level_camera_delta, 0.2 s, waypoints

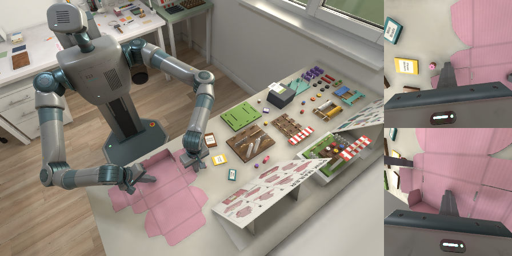R -246 925 391, 44 85 27, -72 52 -46, 0. L -36 928 440, 0 100 0, -85 0 -53, 0. Base. Camera 941, -5 80 60, 100 6 0

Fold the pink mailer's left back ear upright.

R499520502500500503500 L496499497500500500501 B500500500
